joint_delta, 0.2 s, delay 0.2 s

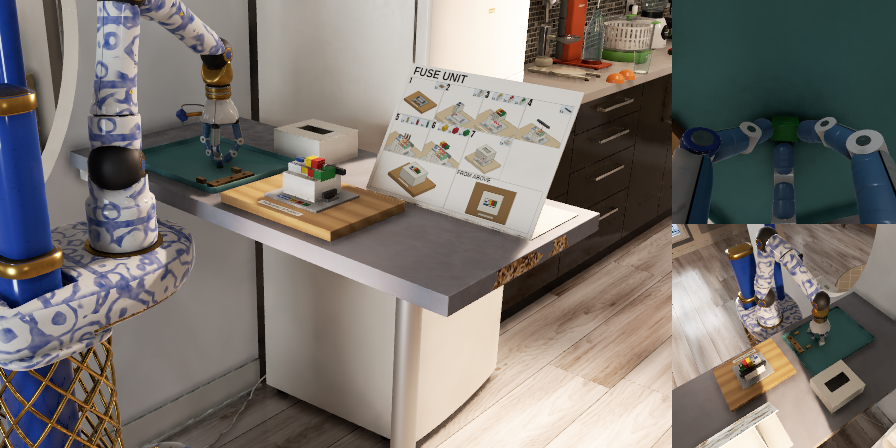R joints -44 8 -31 119 5 54 -26, 407 98 25, 0 0 -100, 80 61 0, 18, tips 0 -19 145, 16 12 145, -10 6 143. Torso joints 529. Base. Camera -803 -1394 614, 68 63 -37, 68 -73 1

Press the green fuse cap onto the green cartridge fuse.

R499495500496496508503482t500509496i490489495m505497497 B500500500
